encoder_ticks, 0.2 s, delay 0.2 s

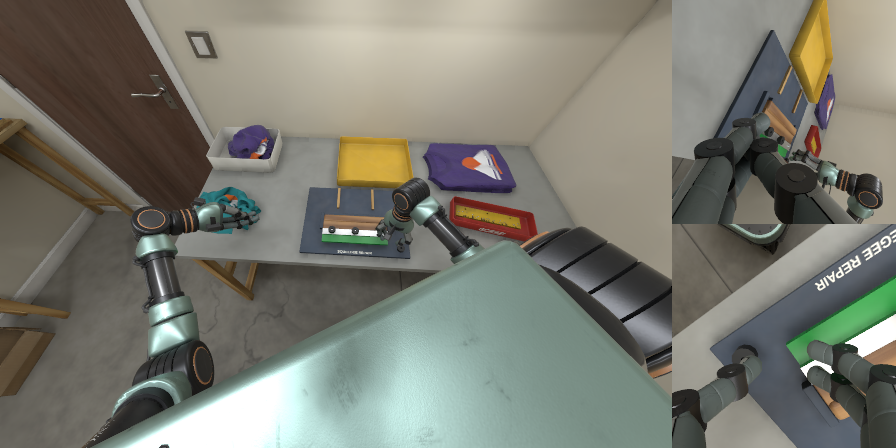R joints -10 32 113 32 -100 -19, 369 -358 876, 0 0 -100, 86 52 0, 36, tips 0 -27 145, 12 26 146, -12 26 147. L joints 22 0 84 58 -88 109, 573 36 1008, 18 -85 -50, 10 -49 87, 0, tips 0 -26 140, 12 -20 155, -12 -18 155. Torso joints 806. Base. Camera 116 -30 1554, 48 -22 -85, -42 -91 0
1939,2410,3332,2408,913,1830,36,0,-27,145,12,26,146,-12,26,147,2295,2044,3003,2706,1050,3293,0,0,-26,140,12,-20,155,-12,-18,155,806,0,0,2048

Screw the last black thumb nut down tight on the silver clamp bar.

1851,2555,3351,2526,1018,1416,36,0,-27,146,12,27,147,-12,27,147,2296,2044,3002,2705,1050,3293,0,0,-33,136,12,-14,154,-12,-13,153,806,0,0,2048
